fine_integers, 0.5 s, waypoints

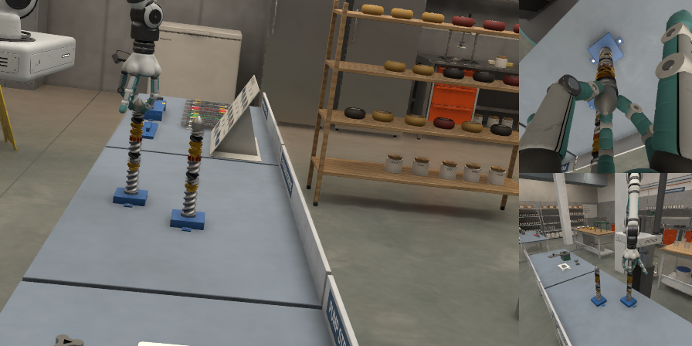R 317 323 276, 0 0 -100, 99 16 0, 23, tips 0 -18 146, 100 -32 140, 12 16 146, -11 17 146, -100 -33 140. Base. Camera 823 -1738 677, -7 97 -25, 99 10 13
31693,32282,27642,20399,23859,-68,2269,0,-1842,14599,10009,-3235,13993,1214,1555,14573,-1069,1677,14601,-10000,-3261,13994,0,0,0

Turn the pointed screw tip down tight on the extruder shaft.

31784,32200,27756,29527,10696,-90,795,0,1233,12300,10036,-3252,13975,-474,-652,12761,370,-757,12806,-10038,-3279,13967,10,6,-1
